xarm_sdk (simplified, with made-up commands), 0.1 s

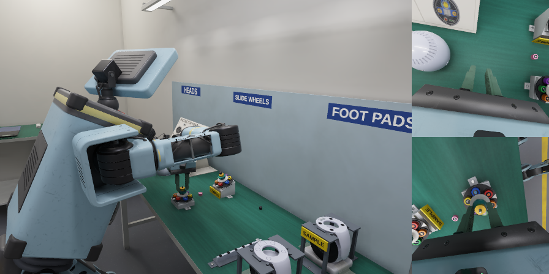R 404 10 81, 0 0 -100, -97 25 0, 30. L 452 247 94, 49 -8 -87, -16 -99 0, 23. Base. Camera -130 -927 578, 56 79 -24, 82 -57 1
right.set_servo_cartesian([404.1, 10.1, 81.2, 179.9, -0.1, -104.3])
right.set_gripper_position(232)
left.set_servo_cartesian([452.1, 246.9, 94.4, 180.0, -30.0, -9.4])
left.set_gripper_position(176)
base.move(0.0, 0.0, 0.0)

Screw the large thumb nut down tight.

right.set_servo_cartesian([404.1, 10.2, 81.2, 179.9, -0.1, -104.3])
right.set_gripper_position(0)
left.set_servo_cartesian([451.9, 246.9, 94.5, 180.0, -30.0, -9.4])
